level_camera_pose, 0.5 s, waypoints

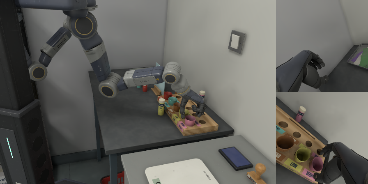R 249 509 831, 2 100 -5, 96 0 27, 58, tips 15 10 124, 23 83 125, 6 83 126, -10 40 65, -21 39 59. L -249 339 1373, 31 89 34, -20 41 -89, 28, tips 15 -25 125, 21 -68 126, 4 -68 125, -12 -69 121, -27 -71 109. Base. Camera 1451, 1 44 90, 100 -3 0
R562627458502600495596500527058t500500500i500500500m500500500r500500500l500500500 L438585593531589534480541411028t500500500i500500500m500500500r500500500l500500500 B500500500

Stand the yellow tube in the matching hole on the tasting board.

R562624458502600495596500527058r500500501l501500500 Lt499501500
